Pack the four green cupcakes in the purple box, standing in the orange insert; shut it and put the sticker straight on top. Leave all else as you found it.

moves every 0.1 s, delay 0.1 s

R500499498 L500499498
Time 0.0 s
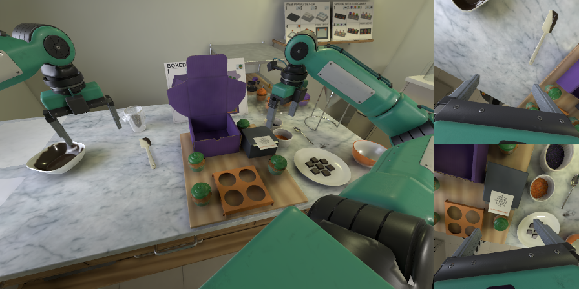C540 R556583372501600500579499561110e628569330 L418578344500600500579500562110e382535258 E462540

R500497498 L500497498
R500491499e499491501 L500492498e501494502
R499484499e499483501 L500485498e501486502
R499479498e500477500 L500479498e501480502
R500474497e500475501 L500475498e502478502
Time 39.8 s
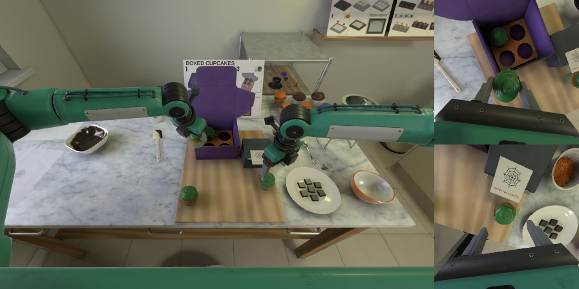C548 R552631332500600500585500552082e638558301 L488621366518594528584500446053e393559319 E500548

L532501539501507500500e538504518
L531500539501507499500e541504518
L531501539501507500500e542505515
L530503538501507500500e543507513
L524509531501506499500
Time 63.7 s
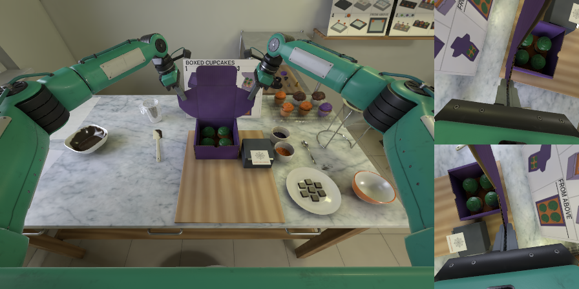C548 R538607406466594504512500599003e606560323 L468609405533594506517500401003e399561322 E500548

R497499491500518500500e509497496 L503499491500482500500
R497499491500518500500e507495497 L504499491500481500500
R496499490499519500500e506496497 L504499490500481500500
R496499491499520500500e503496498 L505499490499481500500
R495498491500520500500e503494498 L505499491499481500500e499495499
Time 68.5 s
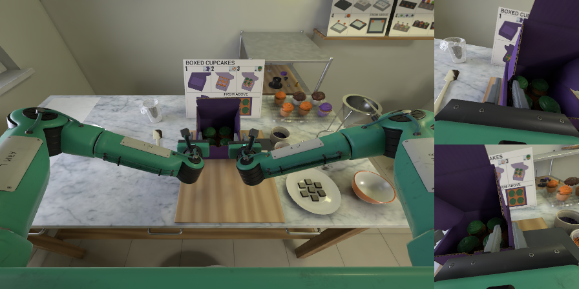C548 R527626369495529595600497506024e615573318 L481629371500528596600502500024e397574320 E500548

R517491481493490493500 L498484482495514503500
R520493492491489491500 L497484498493522504500
R520494496491488490500e517484490 L496483505493526503500e458461475
R520494496491487490500 L495482506494527503500
R519492498490486491500e525462477 L496481507495528502500
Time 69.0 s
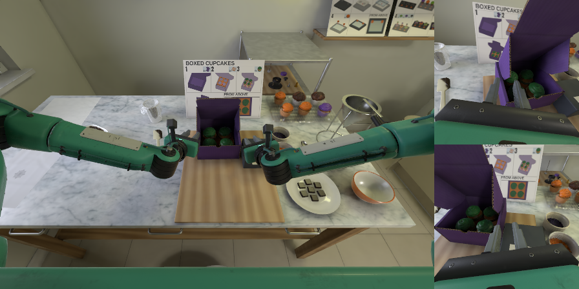C548 R538623364482545587595483528024e631560307 L480621369533539586592505462028e379558310 E500548

R517492499490487491500 L497481505497528502500
R511492500491488491500e513472484 L496481504499528501500
R507491502491488491540e511480486 L495481504501528501500
R504490504491488490540e503481492 L495481504503528501500
R501490505491488490537e498479497 L495481503504527501500
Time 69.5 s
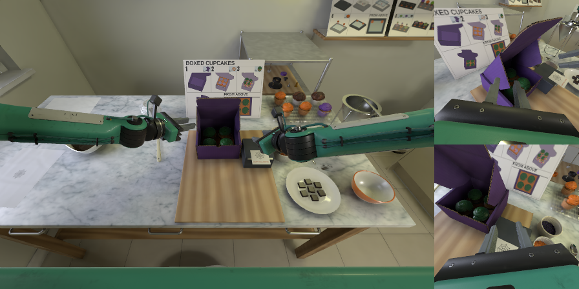C548 R543619365473564572581475553060e638545299 L478610372571541558560508421028e366547297 E500548

R499490505490488491500e494478500 L493481503506526500500
R499489505490487491500e492477501 L493481503509526500500
R499489505491487490500e490479503 L493482502511525499500
R500489505491488490500e489483505 L494481502513524497500
R500490505491488491500e490489506 L494482501515522495500
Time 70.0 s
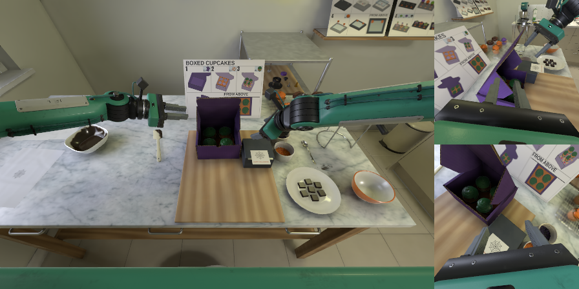C548 R543613368471580552561473574076e635534299 L474601374591533525518523404028e363557294 E500548

R500489505491488491500e491494507 L495483501517520492500
R501489505491487490500 L496484501518516488500
R501490505491487490500 L497484501518512485500
R500489505491488490500 L501487501516508485500e509526507
R500489504491488490500 L507490501513505488500e511521509
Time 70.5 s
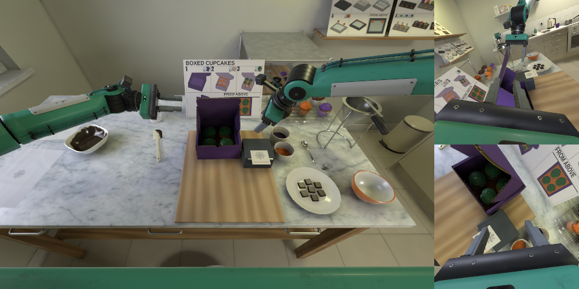C548 R543608371477592531537479590076e628529303 L472593375600508505501552415028e365572296 E500548

R501488504491487491500 L512493500508502492500e510516508
R502489505491487491500 L514497499503501497500
R502489505491488490500
R502489504491488490500 L503498499
R501488504491488491500 L500499499
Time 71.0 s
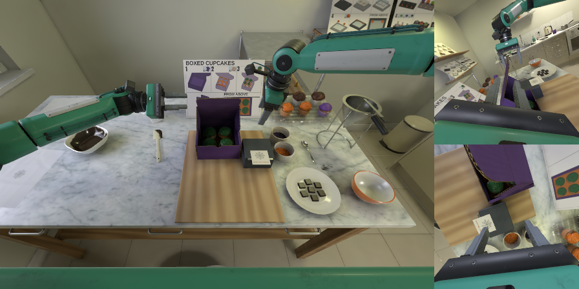C548 R544602374490599510511491599076e618527310 L476591375600501503502558419028e368576298 E500548

R501489504492489492500
R502491504494491493500
R502494502496494495500
R501496500498497497500
hold
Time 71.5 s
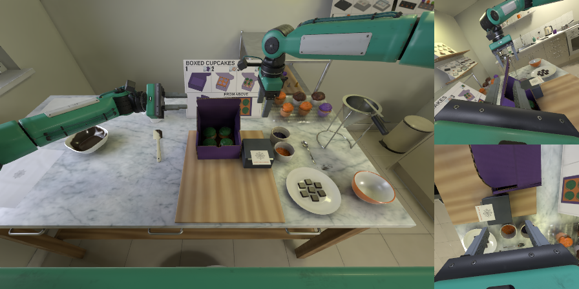C548 R544598376500600498496502600076e611526314 L476591375600501503502558419028e368576298 E500548

hold
hold
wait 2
R502500500e497499501
hold
hold
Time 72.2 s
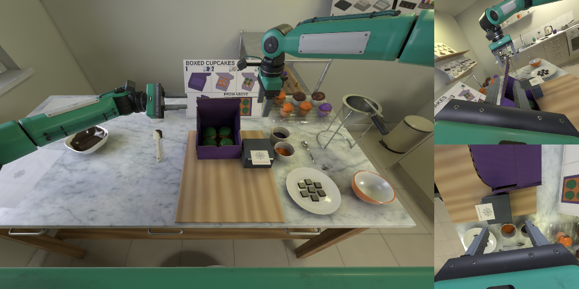C548 R544598377500600498496502600076e610525314 L476591375600501503502558419028e368576298 E500548

hold
L510500497501500500497
L518501497502500500500
L522501497502500500497
L522500498
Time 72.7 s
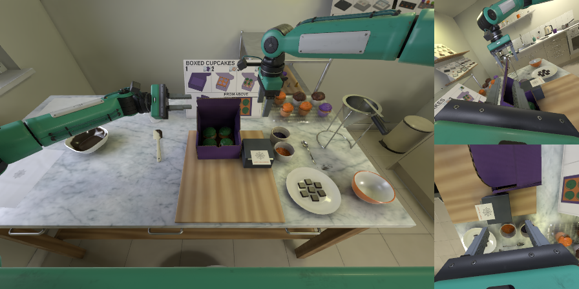C548 R544598377500600498496502600076e610525314 L483592375600500503502560420022e370577300 E500548

L520499499500500500497
L515499499
L508499499500500500497
hold
L500499499500500500497
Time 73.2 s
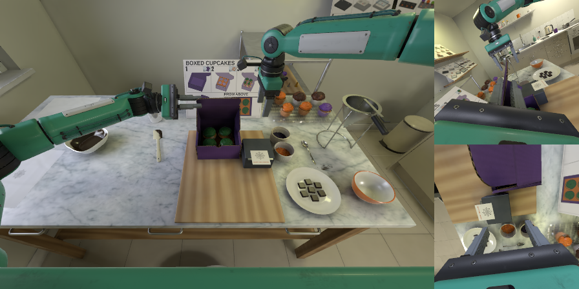C548 R544598377500600498496502600076e610525314 L489592375600500503502560420016e373578303 E500548

hold
L501499499500500500497
hold
L500499498500500500497
L500499498
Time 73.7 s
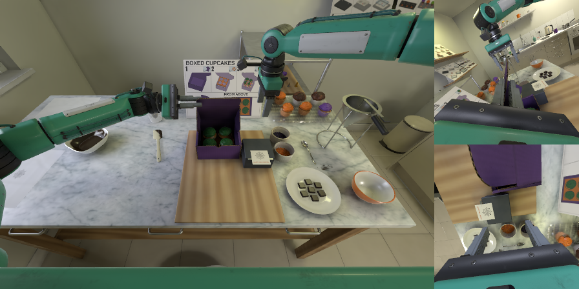C548 R544598377500600498496502600076e610525314 L489592375600500503502559420004e373578303 E500548

L500499499500500500497
hold
hold
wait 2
L501501496505499500506
L501503494511499500500
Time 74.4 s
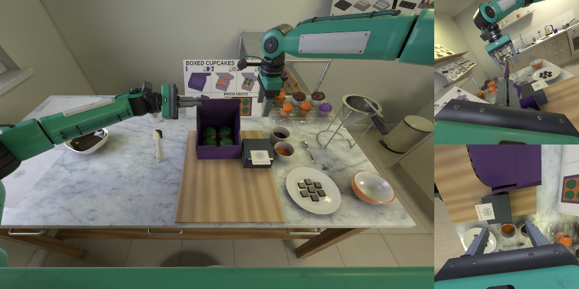C548 R544598377500600498496502600076e610525314 L489592375600500503502560420002e373579303 E500548

L500506492515500500500
L500507491517500501500
L500508491519500501500
L500508492520500501506
L500509492520500501500
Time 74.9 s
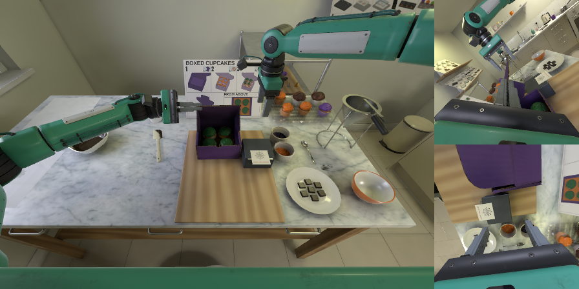C548 R544598377500600498496502600076e610525314 L489596371600500503502581442002e372585300 E500548

L500510493519500500500e501511497
L500510494519500500500
L500510495519500501500
L500510496519500501500
L500510496519500501500
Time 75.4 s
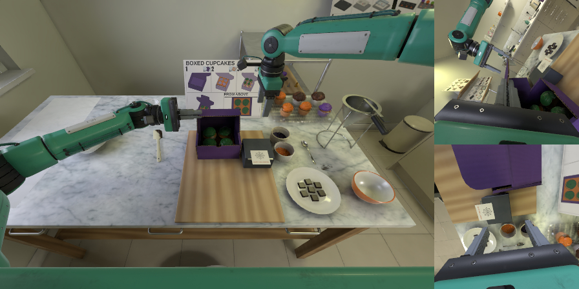C548 R544598377500600498496502600076e610525314 L489601368600500503501597474002e372591297 E500548

L501511497519500501500
L501511497519499501500
L500511498519499501500
R498499499 L500510499519500501500
R486499499 L500510499519500501500
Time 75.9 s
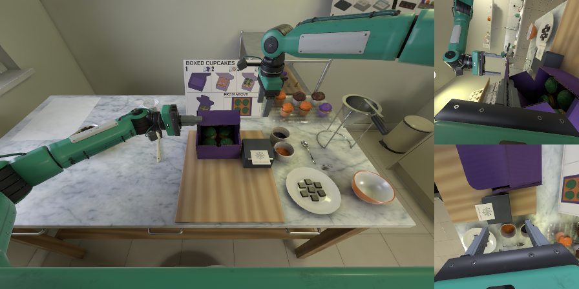C548 R544598377500600498496502600076e610525314 L489607366600500503499600510002e373598295 E500548

R471499500 L500511499519500500500
R457499501e466500515 L500510501519499500500
R449498501e458499516 L500510501519499501500
R445498500e455501516 L500510502519499501500
R447499500e456505515 L500510503518500501500
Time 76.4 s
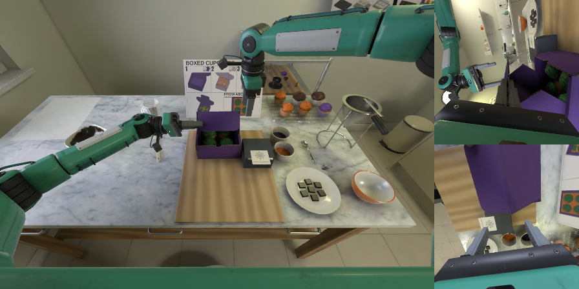C548 R524598378500600498496502600076e592524321 L489612367600500503499589545002e375604293 E500548

R454503500e460507512 L500509503518500501500
R462509500500500501496e465509510 L501508503518499501500
R476518499 L501507503516499501500
R489526499 L501505503512499501500
R498528499 L501503501506499500500
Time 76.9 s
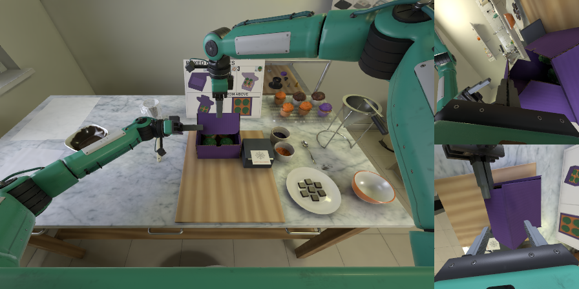C548 R504604378500600498496502600072e578529326 L489617369600500503498571571002e379609293 E500548

R501524499 L501501500501500500514
R502513498 L501498498495500500500
L501496497491499500500
L501496497494499500500
L501498498498500500500
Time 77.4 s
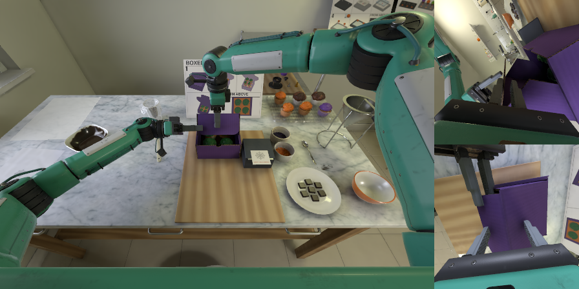C548 R503612378500600498496502600072e577533327 L489617368600500504498574568017e378609292 E500548

R501499499
hold
L499499499
L488499498
L477500500499499501500
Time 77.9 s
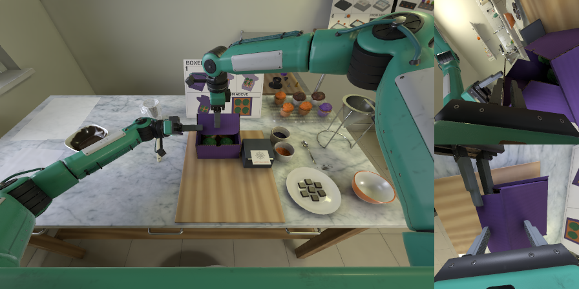C548 R503612378500600498496502600072e577533327 L488616368600500503498574567017e377609291 E500548

L475502509496498505500e490484501
L481503520493496510500
L491505527491495513500
L499506528489495513500
L501505528489494513500
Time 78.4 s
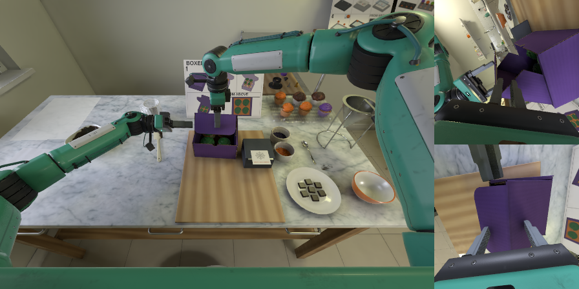C548 R503612378500600498496502600072e578533327 L479619377598515508483580557016e375598296 E500548

L500505528490494514500
L500505527490494514500
L500505527490494514500
L500505528489494514500
L500505527489494514500
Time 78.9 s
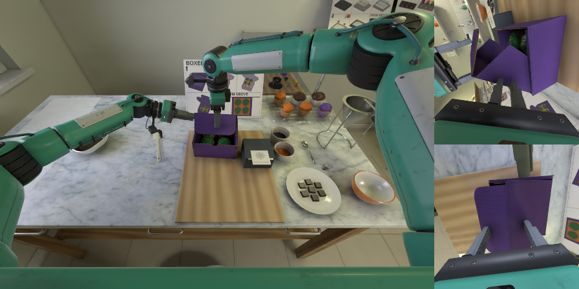C548 R503612378500600498497502600072e577533327 L478623393590541513457582537016e382584308 E500548

L500505527490494514500
L499505527490495514500
L499505526490495514500
L500506526489494514500
L506512524489494513500
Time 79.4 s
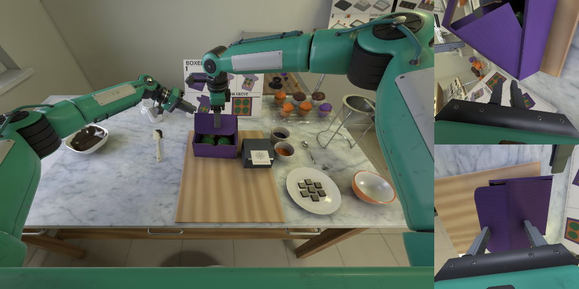C548 R503612378500600498496502600072e577533327 L477626408575565510434574515016e398572320 E500548

L513520521490495512500
L522528511493497508500
L528533502495498504500
L526531497497499501500
R500500499501500500494 L520522495498500500500
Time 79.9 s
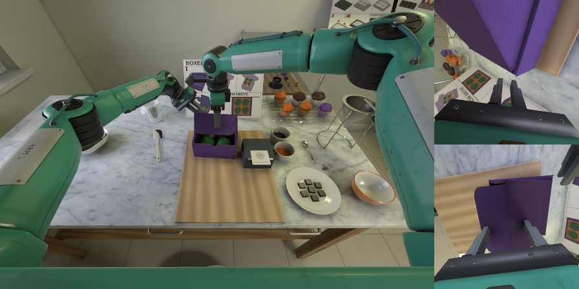C548 R503612377500600498497502600072e577533327 L486640416564577504423564500016e421577327 E500548

R500505500506501500500e499497499 L511512491498500500500
R500509501511501500493 L506505487
R500510500514501500500 L501501490
R500510498516501500494
R501510498516500501500 L501499497499500500500
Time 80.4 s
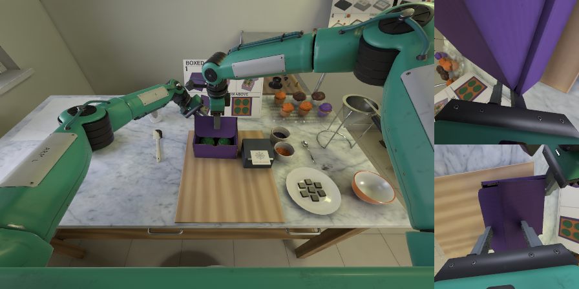C548 R503616378500599515498485599055e579528325 L490645413564577502423564499016e421578327 E500548

R501511497516499501497e497490497
R502513496516500500500 L501499498500500500500
R501516494516500500500e495501501
R500517493515500500500e501513505
R501517493513500500500e502520507
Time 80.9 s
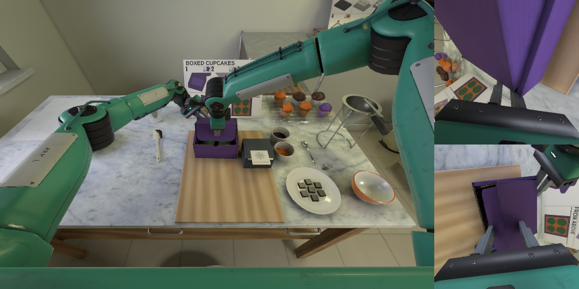C548 R503623376499590544498456590052e578526325 L490645412564577501423564498016e421579328 E500548

R501510495508500500500
hold
R500500499
hold
hold
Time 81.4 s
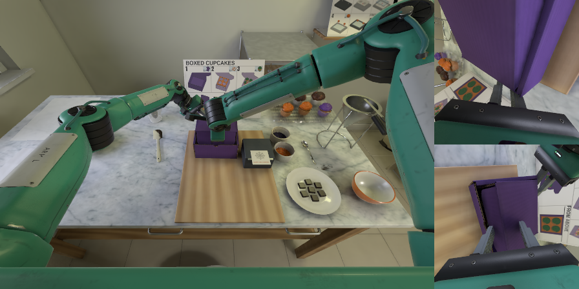C548 R503627375499585552499448585052e578529326 L490645412564577501423564498016e421579327 E500548

hold
R497501498494501500506
R493502496487503500512
R494501494484503500500
R497500492483501500500
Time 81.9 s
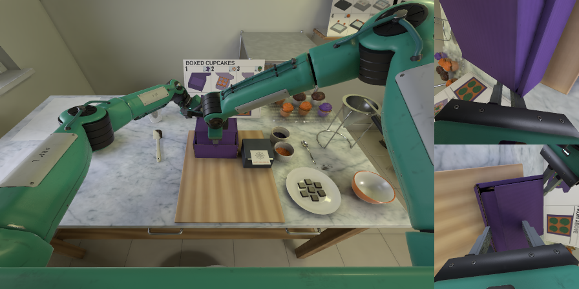C548 R501628373501592538502462592065e577531326 L490645412564577501423564498016e421579327 E500548

R499500491482500501500
R500500491481500501500
R500503491482499501500e499518505
R500506491484499501500
R500509492489500500500
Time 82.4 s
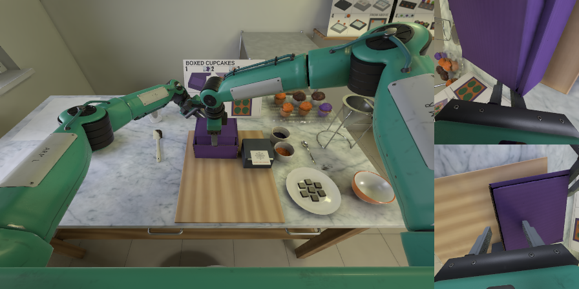C548 R501629369500600506501494600065e578539328 L490645412564577501423564498016e421579327 E500548

R500512493493500500500
R501513494
R501513496
R501511498
R501508499
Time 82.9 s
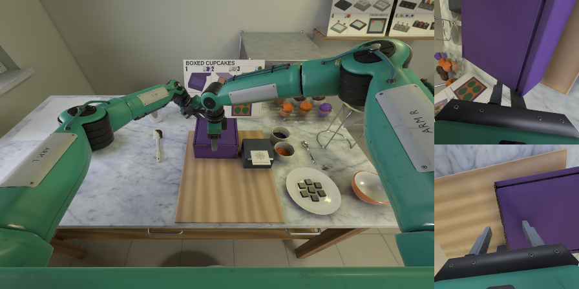C548 R501636367500600500501500600064e578544329 L490645412564577501423564498016e421579327 E500548

R501505499
hold
hold
hold
R501493499 L492491505500502500500
R502485498e501491498 L482481511501503500500
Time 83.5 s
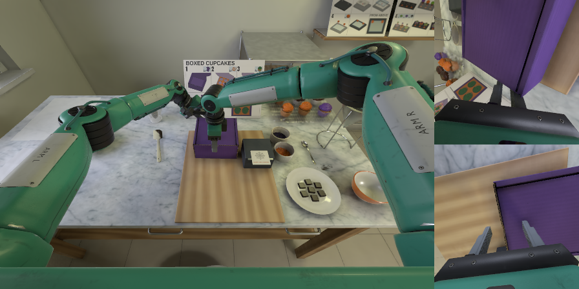C548 R501637368500600501501499600064e578545330 L490645413564577501423564499016e422578328 E500548

R506478494501495500500 L474470508503502500500
R512477488503489499500 L470463499504501500540
R517485482504482501500 L467459490504501500540
R521496479505476503476 L469460484502500500531e460476489
R523502479505475506500 L471464481e463477488
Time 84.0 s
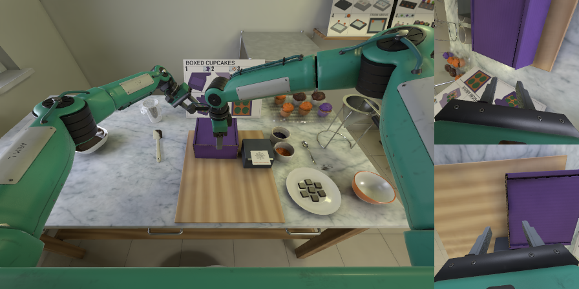C548 R507628362498600505480495598064e590537326 L475627414564576503423564504059e405567324 E500548

R521502480505476509500e543506488 L474467480
R519502481505477513500e547510485 L480473482500501500500
R517501481505479515500 L486481487
R517501481507482517500 L493491492
R517501482510486516500
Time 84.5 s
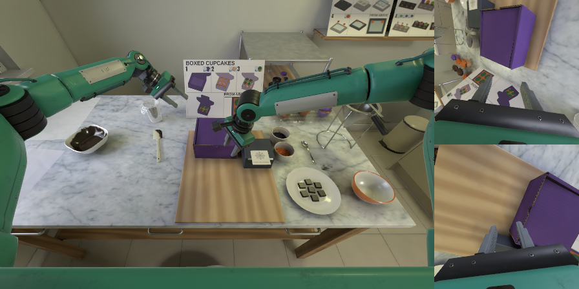C548 R517629352474596510444476579040e616543316 L463614406564577504423564505060e391559318 E500548

R518502485516496507500
R519502487520506497500
R517500489522511494500
R515499492522514494500
R515499493522515497500
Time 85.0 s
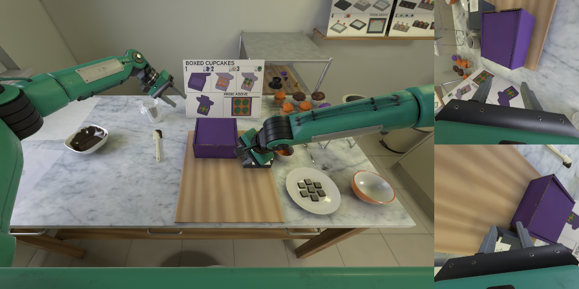C548 R527630345471586542446449568040e627547310 L463613406564577503423564505060e391559318 E500548

R516499494523515500500
R516498494523515503500
R514496493522515505500
R513496492522515507500e496535503 Le504502503
R513496492522514509500
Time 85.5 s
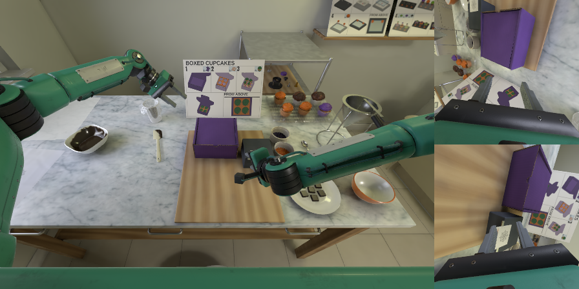C548 R535629342486560579467422554040e628565310 L463613406564577503423564505060e391559318 E500548

R513497492521513511500
R513498492520513512500
R511501492518511511500e497540494
R508506494514508509500e500538490
R505510496509505506500e502530489
